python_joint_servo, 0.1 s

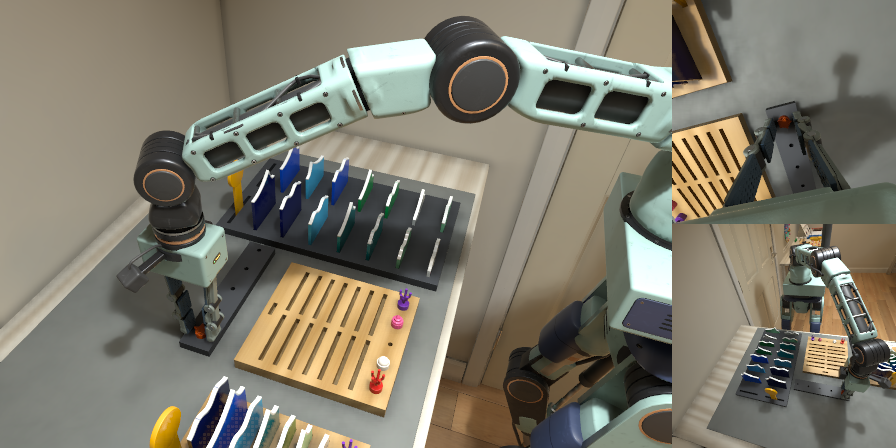R joints -24 72 3 43 -3 66 116, 649 292 51, 0 -1 -100, 100 1 0, 30. Torso joints 429. Base. Camera 308 710 688, 23 -72 -65, -94 -34 4
arm.servo_j([-0.425, 1.249, 0.052, 0.752, -0.060, 1.144, 2.027])
arm.gripper.move(0.030)
torso.move(0.429)
base.move(0.000, 0.000, 0.000)

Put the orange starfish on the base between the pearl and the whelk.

arm.servo_j([-0.425, 1.254, 0.051, 0.755, -0.059, 1.134, 2.027])
